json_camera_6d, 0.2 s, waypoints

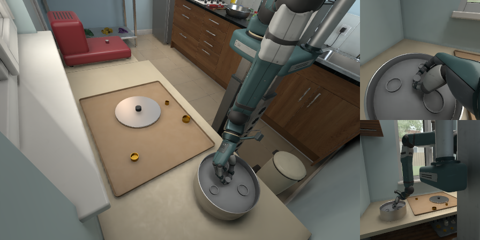R 169 214 600, 21 94 26, -84 31 -44, 7, tips 14 31 124, 18 61 125, 6 45 63. Base. Camera 626, 14 -69 -71
{"arm": {"position": [0.169, 0.214, 0.600], "rotation": [0.493, 0.132, -0.860, -0.844, 0.310, -0.437], "gripper": 0.007, "thumb": [0.014, 0.031, 0.124], "index": [0.018, 0.061, 0.125], "middle": [0.006, 0.045, 0.063]}, "base": [0.000, 0.000, 0.000]}

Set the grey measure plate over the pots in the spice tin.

{"arm": {"position": [0.169, 0.217, 0.601], "rotation": [0.484, 0.122, -0.867, -0.850, 0.302, -0.432], "gripper": 0.000, "thumb": [0.020, 0.049, 0.118], "index": [0.020, 0.040, 0.116], "middle": [0.006, 0.045, 0.063]}, "base": [0.000, 0.000, 0.000]}
